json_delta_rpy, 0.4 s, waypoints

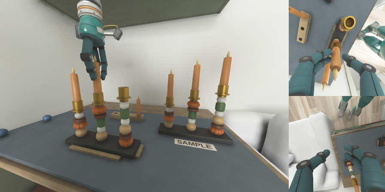R 391 -70 294, 1 -1 -100, -36 93 -1, 34, tips 0 -26 146, 12 25 147, -12 25 147. L 274 384 252, 0 -1 -100, -64 -77 1, 26, tips 0 22 145, 12 -21 146, -12 -21 147. Base. Head 46 11. Camera 170 67 245, 68 70 -19, 72 -70 0

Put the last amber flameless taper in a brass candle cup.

{"right": {"position": {"x": 0.3, "y": 0.2, "z": -0.2}, "thumb": {"thumb_x": 0.0, "thumb_y": 0.6, "thumb_z": -0.4}, "index": {"index_x": 0.0, "index_y": -0.1, "index_z": 0.1}, "middle": {"middle_x": 0.0, "middle_y": 0.1, "middle_z": 0.0}}, "left": {"position": {"x": 40.2, "y": -26.5, "z": 18.3}, "rotation": {"roll": 0.0, "pitch": 0.0, "yaw": -0.5}, "grip": 0.21, "thumb": {"thumb_x": 0.0, "thumb_y": -0.3, "thumb_z": -0.3}, "index": {"index_x": 0.0, "index_y": -0.1, "index_z": -0.1}, "middle": {"middle_x": 0.0, "middle_y": 0.1, "middle_z": 0.1}}}
